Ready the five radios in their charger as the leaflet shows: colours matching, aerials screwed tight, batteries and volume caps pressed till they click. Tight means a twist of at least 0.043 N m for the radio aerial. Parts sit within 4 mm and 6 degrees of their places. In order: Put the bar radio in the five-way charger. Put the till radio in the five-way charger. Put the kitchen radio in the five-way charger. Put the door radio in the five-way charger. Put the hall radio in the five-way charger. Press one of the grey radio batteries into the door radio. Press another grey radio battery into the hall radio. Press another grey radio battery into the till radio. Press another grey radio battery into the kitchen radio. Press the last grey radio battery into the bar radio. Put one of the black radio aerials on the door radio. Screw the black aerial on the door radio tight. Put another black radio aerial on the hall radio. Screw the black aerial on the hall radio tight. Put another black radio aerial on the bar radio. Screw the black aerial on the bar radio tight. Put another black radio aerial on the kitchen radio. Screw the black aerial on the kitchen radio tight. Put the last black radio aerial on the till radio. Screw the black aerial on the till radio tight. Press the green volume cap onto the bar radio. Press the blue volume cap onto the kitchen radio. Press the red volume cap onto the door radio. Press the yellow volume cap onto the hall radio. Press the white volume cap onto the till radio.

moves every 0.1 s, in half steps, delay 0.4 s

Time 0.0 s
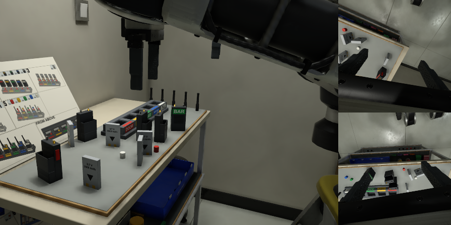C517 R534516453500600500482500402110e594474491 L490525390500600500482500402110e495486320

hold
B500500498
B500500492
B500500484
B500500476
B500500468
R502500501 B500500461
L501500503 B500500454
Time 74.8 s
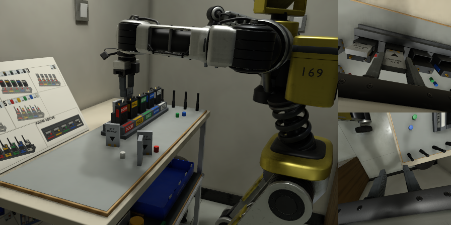C517 R547537560500600500409500541036e617498571 L463560510500600500535500594044e479505440

L500516500
L500518500
L501514498
L501518498
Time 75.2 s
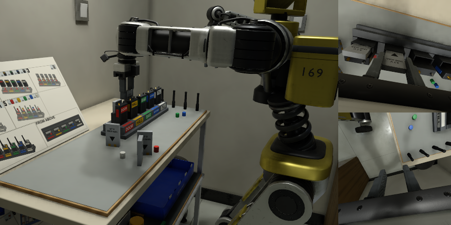C517 R547537560500600500409500541036e617498571 L463562510500600500535500594044e479506440

L500522500
L500524500
L500526500
L501522498
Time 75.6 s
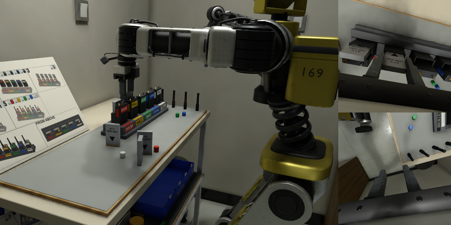C517 R547537560500600500409500541036e617498571 L463564510500600500535500594044e479507440

L501520498
L501520498
hold
hold
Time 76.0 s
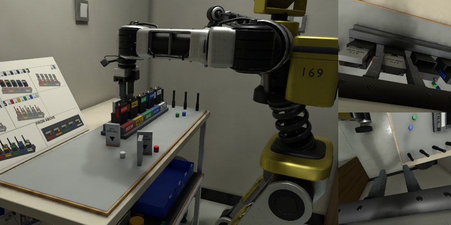C517 R547537560500600500409500541036e617498571 L463567510500600500535500594044e479508440

L500514500
L501510498
L501504498
L501502498
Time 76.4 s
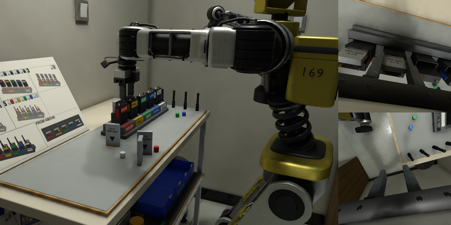C517 R548537560500600500409500541036e617498571 L463568510500600500535500594044e479509440

L501500498
hold
hold
L500502500500500500510
hold
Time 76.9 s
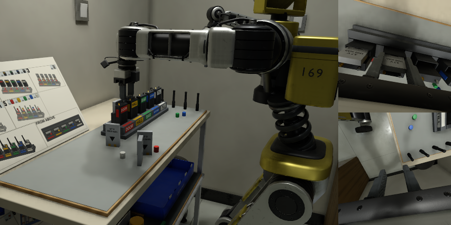C517 R547537560500600500409500541036e617498571 L463568510500600500535500594044e479509440

hold
hold
hold
hold
L500476500
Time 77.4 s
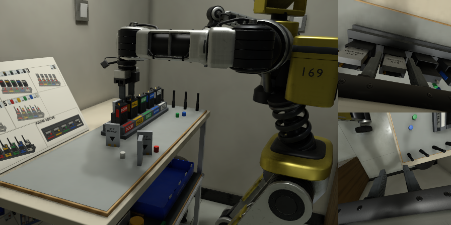C517 R547537560500600500409500541036e617498571 L463568510500600500535500594054e479509439

L500450500
L500424500
L500412500
L500408500
L502416501
L500432500
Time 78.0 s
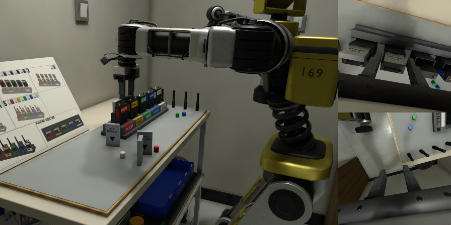C517 R547537560500600500409500541036e617498571 L463563510500600500535500594054e479506439

L500450500
L500474500
L500492500
hold
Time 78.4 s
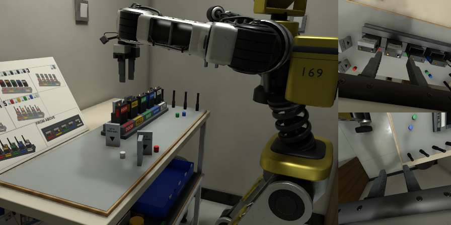C517 R547537560500600500409500541036e617498571 L463544510500600500535500594054e480497440

hold
B500500501
B500500508
B500500521
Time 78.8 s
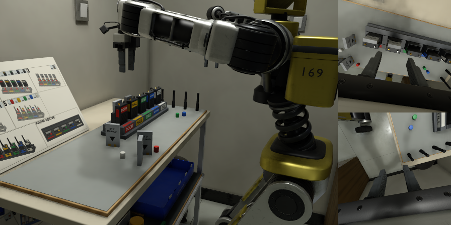C517 R547537560500600500409500541036e617498571 L463537510500600500535500594054e481493441

R498500499 B500500536
L497502497 B500500549
B500500560
R498500499 L499500497 B500500568
B500500573
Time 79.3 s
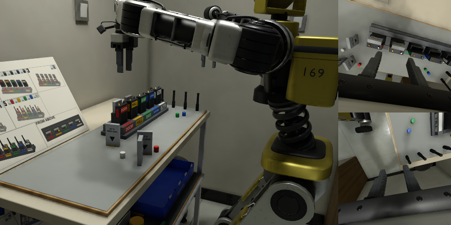C517 R541537558500600500407500536036e609498572 L460537503500600500530500595054e481493435

B500500573
B500500570
B500500564
B500500555
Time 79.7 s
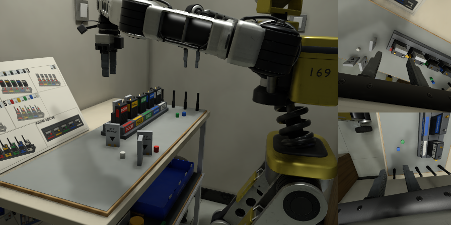C517 R519537548500600500401500517036e583498575 L450537477500600500510500599054e485493415

B500500544
R502500501 B500500530
L501500503 B500500515
R503500503 L500500504
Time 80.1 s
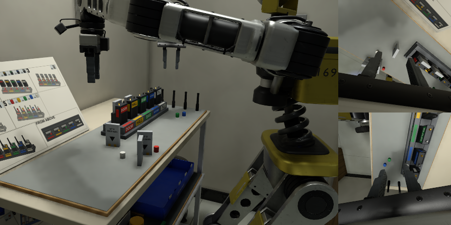C517 R502537535500600500400500499036e563498574 L447537454500600500493500600054e491493400

R501500503
hold
hold
hold
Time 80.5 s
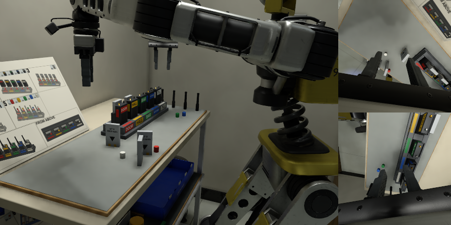C517 R495537529500600500400500491036e551498572 L446537444500600500485500599054e496493392

hold
R497510473500500500527 L513500477500498500500
R494520442 L529500451
R491528414 L540500425500496500500
R489534398 L549500414500494500500
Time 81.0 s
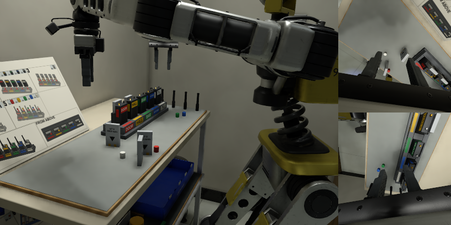C517 R495537529500600500400500492036e551498572 L446537444500600500485500599054e495493392

R489538391 L554498407501494498500
R488540389500502500500e413482447 L557498404501494498500
R488540389e414482438 L557500402501494498500
R487538391e416488428 L557500402501494498500
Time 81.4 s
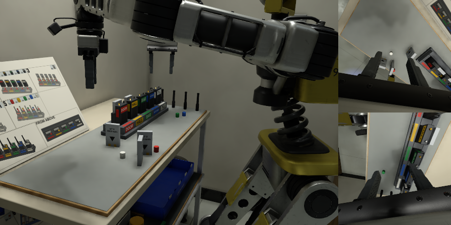C517 R494542516500600501400500492063e539496567 L453537433499600500483500599054e497494373

R487538391 L557500402499494497500
R488538389 L557498402499494497500
R486538388497502501500 L557498402501494498500
R488538389 L556500401500494500500
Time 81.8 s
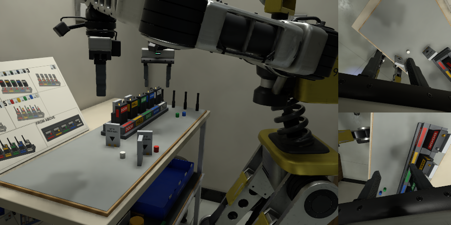C517 R491549495500600501400500492063e525493558 L463537415499600500479499598054e503494355

R487536395 L555500403498494499500
R489536409 L556500406499494497500
R491538433 L553500409501494498500
R494536459e485516458 L551500414501494498500
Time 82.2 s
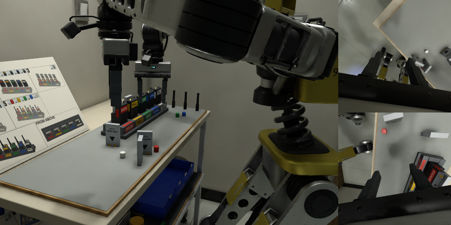C517 R488559468500600501400500493063e505495534 L477537391499600501474499597054e522498332

R495522483e494504481 L541500430
R498508495 L529498451498498499500
L516498474498498499500
R499500502
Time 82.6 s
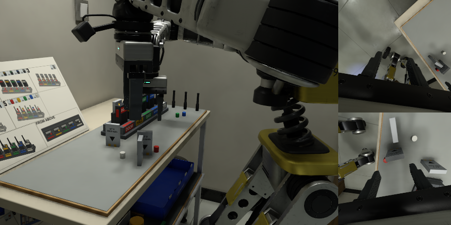C517 R486567450500600501400500493063e498499519 L488537371499600501470499595054e540501320

hold
hold
hold
hold
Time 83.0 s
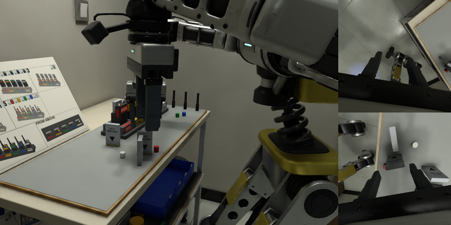C517 R486569449500600500400500493063e498499518 L493537362500600500468499595054e547502318

R498524499
R497546501500498500500
R499550502
R500540500
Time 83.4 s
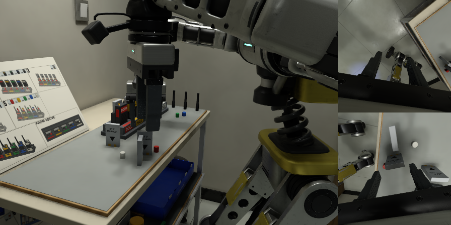C517 R486569449500600500400500493063e498499519 L493537362500600500468500595054e547502318

R500524500
hold
hold
R500500500500500500460
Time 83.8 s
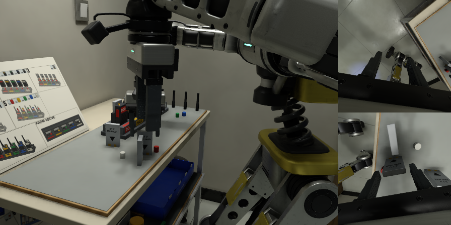C517 R486577449500600500400500492063e498503518 L493537362500600500468500595054e547502318

R500500500500500500460
R500500500500500500460
R500500500500500500490
R500500500500500500490
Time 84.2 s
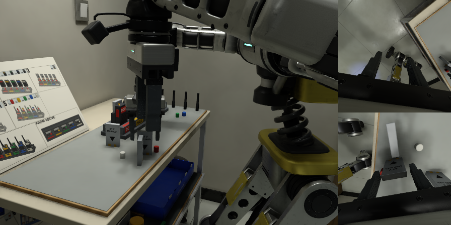C517 R486579449500600500400500492063e498505518 L493537362500600500468500595054e547502318

R500500500500500500490
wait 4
R499476508500498500500
R499452519500494500500
R498448540500488500500 L500500500
R499458561500482500500
R497464584500476500500
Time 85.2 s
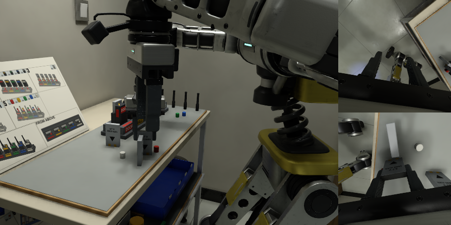C517 R486579450500600500400500492044e498505518 L493537362500600500468500595054e547502318

R498466599500472500500
R497466607501470498500
R496466609503470499500
R497468607503470499500e565488579
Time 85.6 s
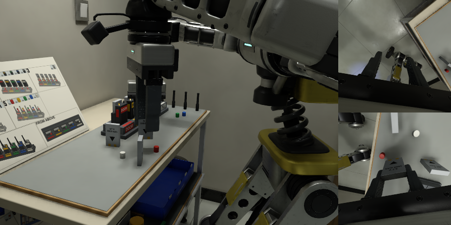C517 R485569460499600500402499482044e501500527 L493537362500600500468500595054e547502318

R497468607500470500500e572490576
R498466610501470498500
R496466609503470499500
R496466609502470501500
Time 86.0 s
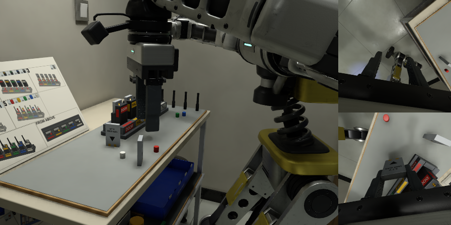C517 R485561483500600500408500460044e512497546 L493537362500600500468500595054e547502318

R496468609500470500500
R496468609501470498500
R496468609503468499500
R496474609502468501500
